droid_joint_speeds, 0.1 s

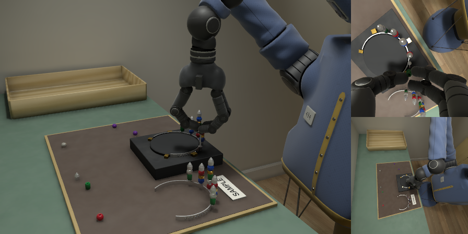R joints 139 19 -105 124 -64 39 43, 518 40 885, 0 0 -100, -90 43 0, 1, tips 0 -14 158, 15 12 160, -15 7 158. Torso joints 335. Base. Camera 767 856 1262, -20 -91 -37, -98 22 0

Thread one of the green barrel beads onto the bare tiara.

[-0.04, 0.02, -0.01, 0.06, 0.01, -0.07, 0.04, 1.00, 0.000, 0.000, 0.000, 0.000, 0.000, 0.000, 0.000, 0.000, 0.000, 0.001, 0.000, 0.000, 0.00]
